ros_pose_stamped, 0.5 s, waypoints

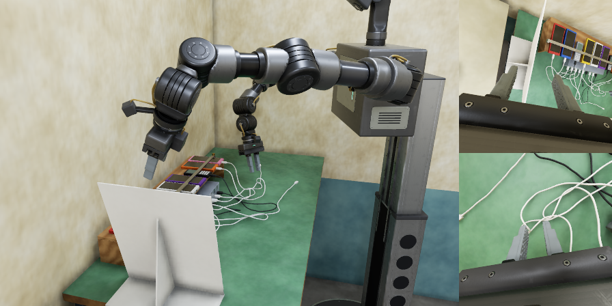R 428 -266 103, -18 26 -95, 81 58 1, 26. L 711 516 423, 33 -36 -87, -27 -92 28, 60. Base. Camera 543 1330 732, 0 -94 -33, -100 0 0
right_pose: {position: {x: 0.4277, y: -0.2662, z: 0.1030}, orientation: {x: -0.451, y: -0.878, z: -0.075, w: 0.140}}
right_gripper: {position: 0.0259}
left_pose: {position: {x: 0.7107, y: 0.5165, z: 0.4234}, orientation: {x: 0.961, y: -0.109, z: 0.193, w: 0.166}}
left_gripper: {position: 0.0599}
base: {forward: 0.0000, left: 0.0000, turn_left: 0.000}

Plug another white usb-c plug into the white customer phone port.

right_pose: {position: {x: 0.3875, y: -0.3961, z: 0.1030}, orientation: {x: -0.007, y: -0.988, z: -0.002, w: 0.154}}
left_pose: {position: {x: 0.7109, y: 0.5163, z: 0.4233}, orientation: {x: 0.961, y: -0.108, z: 0.196, w: 0.163}}
base: {forward: 0.0000, left: 0.0000, turn_left: -0.001}
